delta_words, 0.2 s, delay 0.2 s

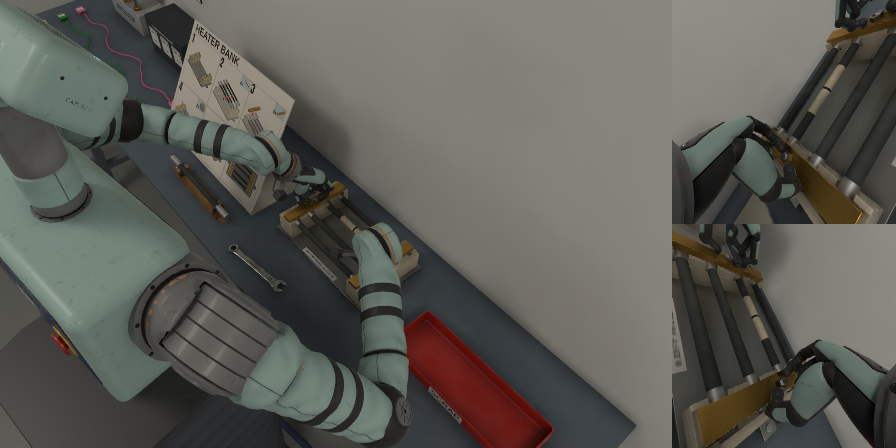R 85 952 682, -1 100 -1, 39 1 92, 11, tips 14 23 91, 15 55 91, 5 38 54. L -62 952 861, -1 100 0, -91 -1 -41, 10, tips 14 -24 90, 15 -55 91, 5 -37 53. Base. Camera 1011, -1 77 64, 100 1 0

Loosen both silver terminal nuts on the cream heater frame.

R left 1 down 2 near 1 cw 26 tipright 1t500500500i499502500m500500500 L down 1 away 1 cw 23 tipright 1 close 1t500501500i500501500m500501503 B500500500
